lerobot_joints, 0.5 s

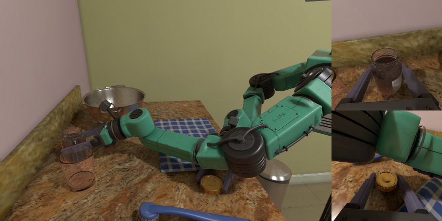R joints 68 -21 -112 78 17 -9 -123, 234 416 16, -11 92 -37, 99 12 0, 58. L joints 33 56 -36 69 -5 -40 -102, 630 576 48, 73 59 -34, 62 -78 -1, 68. Torso joints 731. Camera 67 819 401, 57 -71 -40, -78 -63 1
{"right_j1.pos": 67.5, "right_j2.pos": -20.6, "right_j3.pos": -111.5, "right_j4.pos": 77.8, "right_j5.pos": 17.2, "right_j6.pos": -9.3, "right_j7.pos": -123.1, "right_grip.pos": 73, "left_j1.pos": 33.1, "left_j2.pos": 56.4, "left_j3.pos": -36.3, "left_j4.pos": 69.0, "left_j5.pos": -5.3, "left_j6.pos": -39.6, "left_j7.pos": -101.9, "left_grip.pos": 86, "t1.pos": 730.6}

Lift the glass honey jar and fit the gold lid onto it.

{"right_j1.pos": 72.4, "right_j2.pos": -17.0, "right_j3.pos": -110.4, "right_j4.pos": 83.8, "right_j5.pos": 18.1, "right_j6.pos": -10.2, "right_j7.pos": -121.0, "right_grip.pos": 61, "left_j1.pos": 33.4, "left_j2.pos": 59.6, "left_j3.pos": -35.9, "left_j4.pos": 74.5, "left_j5.pos": -1.0, "left_j6.pos": -43.2, "left_j7.pos": -104.5, "left_grip.pos": 73, "t1.pos": 730.6}
